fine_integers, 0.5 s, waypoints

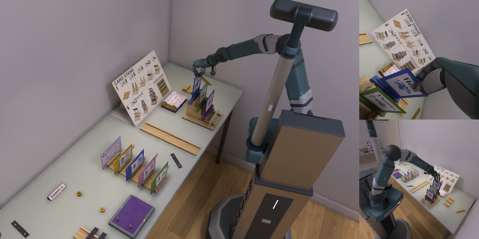R 367 519 285, 25 1 -97, 26 96 8, 0, tips 16 41 124, 22 53 125, 5 54 125. Base. Camera -1049 382 1279, 71 11 -69, 22 -97 7
36713,51884,28469,3886,28687,633,0,1556,4072,12372,2160,5318,12525,455,5387,12479,0,0,0

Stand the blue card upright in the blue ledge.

36366,52031,27808,3875,28699,636,0,1629,5017,12023,2039,4702,12223,384,5133,12307,12,0,3
